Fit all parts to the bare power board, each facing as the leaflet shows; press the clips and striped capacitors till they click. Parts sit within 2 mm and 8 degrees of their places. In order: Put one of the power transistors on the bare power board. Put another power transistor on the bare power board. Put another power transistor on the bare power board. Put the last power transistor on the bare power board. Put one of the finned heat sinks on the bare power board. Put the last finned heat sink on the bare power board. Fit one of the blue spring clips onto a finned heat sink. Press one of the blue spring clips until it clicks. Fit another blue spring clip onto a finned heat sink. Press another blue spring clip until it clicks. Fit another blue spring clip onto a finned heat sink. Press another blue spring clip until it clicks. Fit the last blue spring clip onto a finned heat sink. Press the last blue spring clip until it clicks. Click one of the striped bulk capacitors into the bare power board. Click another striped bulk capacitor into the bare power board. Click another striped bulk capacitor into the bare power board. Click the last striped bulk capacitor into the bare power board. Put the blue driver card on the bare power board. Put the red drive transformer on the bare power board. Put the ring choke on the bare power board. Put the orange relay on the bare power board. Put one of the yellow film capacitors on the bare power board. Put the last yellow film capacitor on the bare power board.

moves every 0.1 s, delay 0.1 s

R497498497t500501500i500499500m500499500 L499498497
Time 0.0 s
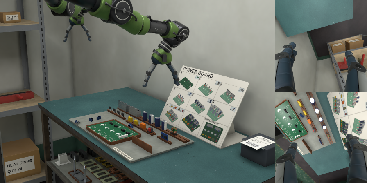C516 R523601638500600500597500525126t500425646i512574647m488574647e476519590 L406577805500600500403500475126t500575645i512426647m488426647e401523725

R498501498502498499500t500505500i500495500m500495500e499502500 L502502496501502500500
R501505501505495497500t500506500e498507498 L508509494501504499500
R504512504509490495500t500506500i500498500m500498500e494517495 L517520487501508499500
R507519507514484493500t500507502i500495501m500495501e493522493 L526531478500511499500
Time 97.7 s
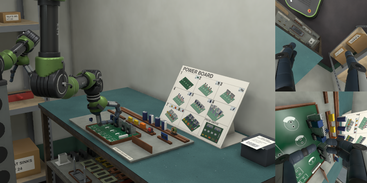C516 R472646643564571528565430528022t500480629i512520631m488519630e422578551 L347619714500600500406500535126t500575645i512426647m488426647e340579627

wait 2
R500502499
R500504499
R500506499
R500506499
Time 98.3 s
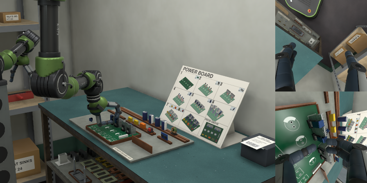C516 R472647643564571528565430528022t500480629i512520631m488519630e422578551 L347619714500600500406500535126t500575645i512426647m488426647e340579627

R499506499
R499506499500500499500
R499507499i500499500
R500509499i500497500
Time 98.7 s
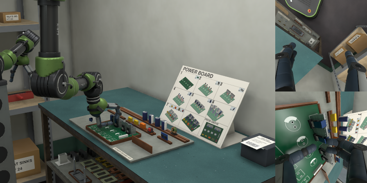C516 R472649643565571529565429528023t500480629i512522630m488519630e423578552 L347619714500600500406500535126t500575645i512426647m488426647e340579627

R500510499
R501511499
R501510499i500493501
Ri500491501
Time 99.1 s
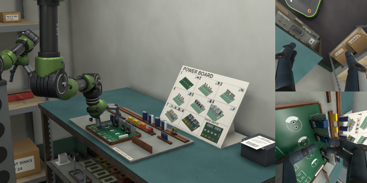C516 R471650643566570529564428527024t500480629i512525629m488519630e423578552 L346619714500600500406500535126t500575645i512426647m488426647e340579627

Ri500490502
Ri500488502
Ri500487502
Ri500486502
R502507499i500485502
R501501499i500485501
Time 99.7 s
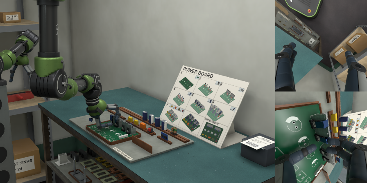C516 R471649643566569530564428527024t500480629i512524630m488519630e423578551 L346619714500600500406500535126t500575645i512426647m488426647e340579627

R500494499t500496500i500489501m500504500
R500490498497497500500
R500487498497492499500
R501483499496485496500i500496499
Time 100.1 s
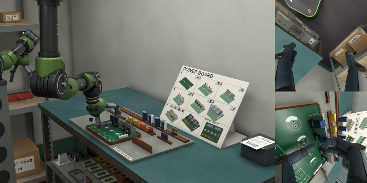C516 R471648643565570529564429529025t500477629i512516632m488522631e422578551 L347619714500600500406500535126t500575645i512426647m488426647e340579627

R503480500495478493500i500504499
R508479502492471491500i500508499
R514481505489466489500i500508499
R519485508485463489500
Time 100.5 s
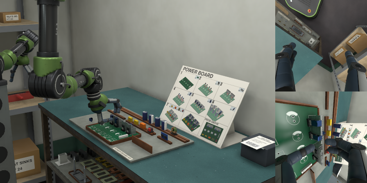C516 R473642644561568541549427547027t500476629i512519631m488523631e421578548 L347619714500600500406500535126t500575645i512426647m488426647e340579627

R523489510482462490500i500503500
R524494511479462492500
R524498512477462493500
R523502511476463495500
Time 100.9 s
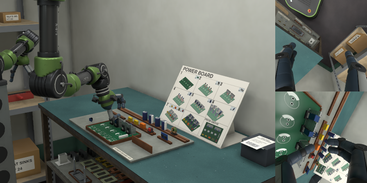C516 R480638647549571551516435575029t500476629i512523630m488523631e421578552 L347619714500600500406500535126t500575645i512426647m488426647e340579627

R522506511474464497500
R519510509472465500500
R516514508471466503500
R513517507470468506500
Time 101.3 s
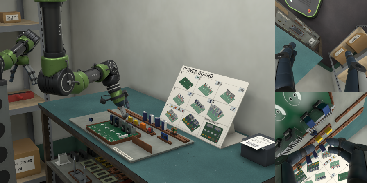C516 R486641651532583545482459589029t500476629i512523631m488523631e425579563 L347619714500600500406500535126t500575645i512426647m488426647e340579627

R510519506470470508500
R507518504470473509500
R504517503472476510500
R502514502476480510500
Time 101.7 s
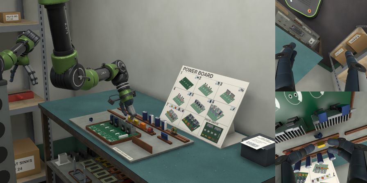C516 R489647652513597523455485588029t500476629i512523631m488523631e433578577 L347619714500600500406500535126t500575645i512426647m488426647e340579627

R501512501480485509500
R501511500486490506500
R500510500491494504500
R500507499495497502500
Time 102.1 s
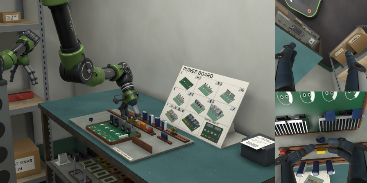C516 R489652653502600503441498581029t500476629i512523631m488523631e439575590 L347619714500600500406500535126t500575645i512426647m488426647e340579626

hold
hold
hold
hold
R500505500
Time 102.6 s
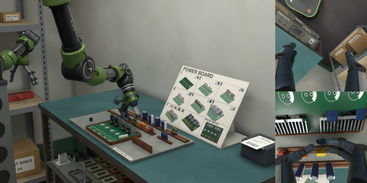C516 R489653652500600500440500580029t500476629i512523631m488523631e440574592 L347619714500600500406500535126t500575645i512426647m488426647e340579626

R500510500500499500500
R499513500
R499513500
R499512499
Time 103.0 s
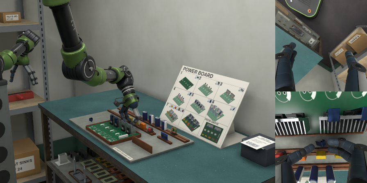C516 R489656653500600500439500579029t500476629i512523631m488523631e441574593 L347619714500600500406500535126t500575645i512426647m488426647e340579626

R500511499
hold
R500504499
hold
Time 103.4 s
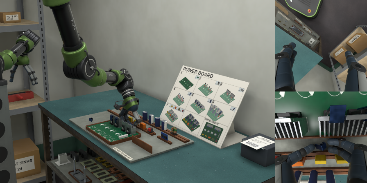C516 R489659653500600500439500579029t500476629i512523631m488523631e441573595 L347619714500600500406500535126t500575645i512426647m488426647e340579626

Rt500503501i500496500m500496500
Rt500504501i500495500m500495500
Ri500495500m500495500
Rt500505500i500495500m500495500
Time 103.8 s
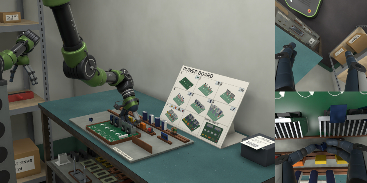C516 R489659653500600500439500579023t500479629i512519631m488519631e442573595 L347619714500600500406500535126t500575645i512426647m488426647e340579626

Rt500505500i500495500m500495500
Rt500501500i500499500m500499500
Rt500502499i500498499m500499499
hold
Rt500504499i500497499m500498499
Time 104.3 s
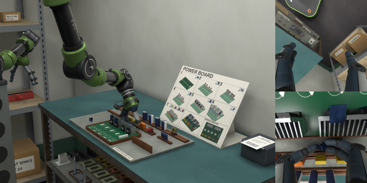C516 R489659653500600500439500579017t500482629i512517631m488516630e442573595 L347619714500600500406500535126t500575645i512426647m488426647e340579627

Rt500503499i500497499
hold
hold
hold
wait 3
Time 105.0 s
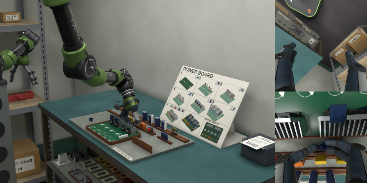C516 R489659653500600500439500579016t500483629i512517631m488515630e442573595 L347619714500600500406500535126t500575645i512426647m488426647e340579627

hold
hold
hold
hold
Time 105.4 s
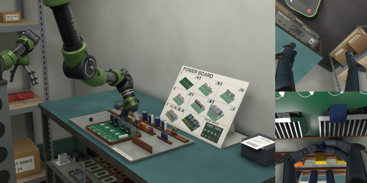C516 R489659653500600500439500579016t500483629i512517631m488515630e442573595 L347619714500600500406500535126t500575645i512426647m488426647e340579627

hold
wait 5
R499494499
R499488499501501500500
R499484498503507497500
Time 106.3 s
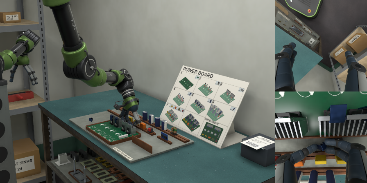C516 R489659653500600500439500579016t500483629i512517631m488515630e441574594 L347619714500600500406500535126t500575645i512426647m488426647e340579627

R499483497505513495500
R498482496507522492500
R497481495510529490500
R496481492512534490500
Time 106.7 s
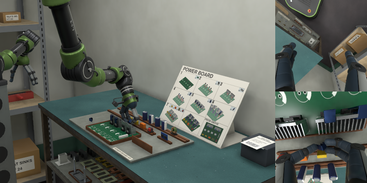C516 R489654652505600504449499586016t500482629i512516631m488515630e440575591 L347619714500600500406500535126t500575645i512426647m488426647e340579626

R495481490515537489500
R494482487517538490500
R494483485519538491500
R493485484521538492500
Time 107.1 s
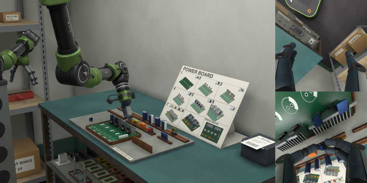C516 R488648650520597514484489598016t500482629i512516631m488515630e436577584 L347619714500600500406500535126t500575645i512426647m488426647e340579627

R493487483523538493500
R493488483524537494500
R493488482526536495500
R492489481528535496500
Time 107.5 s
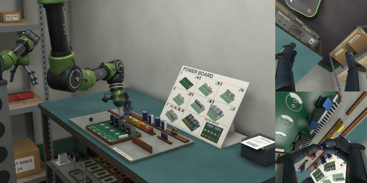C516 R486644646536590525522466592016t500482629i512516631m488515630e430579572 L347619714500600500406500535126t500575645i512426647m488426647e340579627

R492489481529533497500t500504498i500496498m500500501
R491490480530531498500
R492492480530529499500
R492497481528526500500
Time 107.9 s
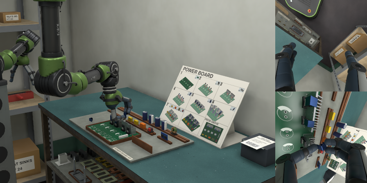C516 R484640641551579535549441564016t500483629i512516630m488516631e422579558 L347619714500600500406500535126t500575645i512426647m488426647e340579627

R494502484525522500500
R495507489520516500500
R497511493515511500500
R498514497509506500500
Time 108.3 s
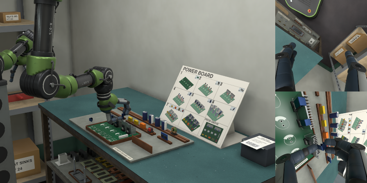C516 R482640636561568541561427531016t500483629i512516630m488516631e415577546 L347619714500600500406500535126t500575645i512426647m488426647e340579627

R499515498505503500500
R499511499
hold
hold
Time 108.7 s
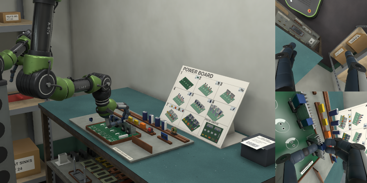C516 R482644635563565543563425521016t500483629i512516630m488516631e413576544 L347619714500600500406500535126t500575645i512426647m488426647e340579627

Ri500497499m500498499
R500500499
hold
hold
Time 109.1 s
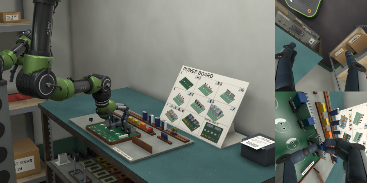C516 R482645635563565543563425521016t500483629i512516630m488515631e413576544 L347619714500600500406500535126t500575645i512426647m488426647e340579627

R500501500499503499500
R500503500498505499500
R500504500498505499500
R500505500
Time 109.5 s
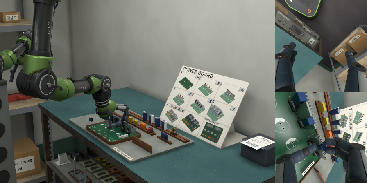C516 R482645635564565541563425520016t500483629i512516630m488515631e414576544 L347619714500600500406500535126t500575645i512426647m488426647e340579627

R500505499
R499505500
R499505499
R499505499
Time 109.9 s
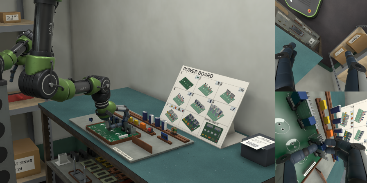C516 R482647635566565538563425519016t500483629i512516630m488515631e415577545 L347619714500600500406500535126t500575645i512426647m488426647e340579627

R500499499
hold
hold
hold
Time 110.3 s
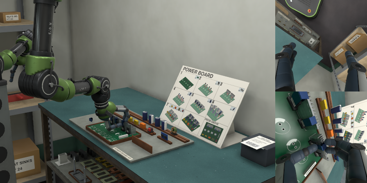C516 R482647635566565538563425519016t500483629i512516630m488516630e415577545 L347619714500600500406500535126t500575645i512426647m488426647e340579627

hold
R499500499
hold
R499497499
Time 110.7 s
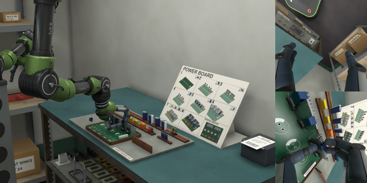C516 R482647635566565538563425519016t500483629i512516630m488515630e415577545 L347619714500600500406500535126t500575645i512426647m488426647e340579627

R499494499
hold
R500495500
hold
